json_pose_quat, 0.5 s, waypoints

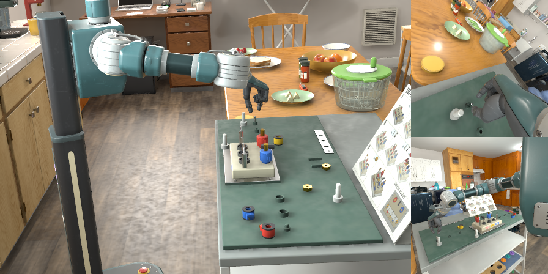R 582 21 878, 0 0 -100, 97 23 0, 10, tips 15 29 125, 16 65 126, 7 43 74, -10 40 66, -21 39 59. Base. Camera -216 -1800 1548, 29 88 -36, 94 -33 -5
{"arm": {"position": [0.582, 0.021, 0.878], "rotation": [0.001, -0.621, -0.784, -0.001], "gripper": 0.010, "thumb": [0.015, 0.029, 0.125], "index": [0.016, 0.065, 0.126], "middle": [0.007, 0.043, 0.074], "ring": [-0.010, 0.040, 0.066], "little": [-0.021, 0.039, 0.059]}, "base": [0.000, 0.000, 0.000]}

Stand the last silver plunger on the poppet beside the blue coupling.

{"arm": {"position": [0.582, 0.020, 0.844], "rotation": [0.000, -0.621, -0.784, -0.002], "index": [0.015, 0.065, 0.126], "ring": [-0.010, 0.040, 0.065]}}
